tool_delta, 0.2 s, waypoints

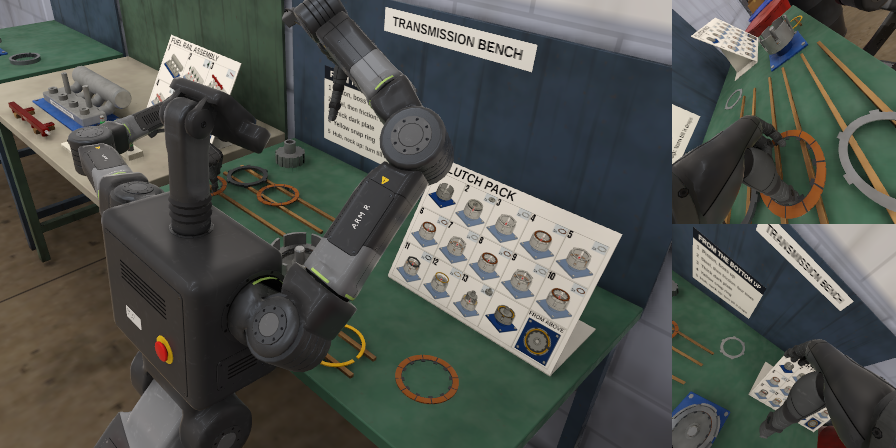R 44 441 1095, 0 100 -1, 72 1 69, 96, tips 15 -12 123, 21 106 124, 4 106 125, -13 107 122, -28 104 102. L -348 813 1430, 0 100 0, -82 0 57, 46, tips 6 1 125, 15 -79 126, 5 -40 64, -10 -38 59, -21 -38 54. Base. Camera 1713, 1 55 84, 100 -2 0

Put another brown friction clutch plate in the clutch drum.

R500500500 L518446485501500506541t497528489i500473496m500500500r500500500l500500500 B500500500
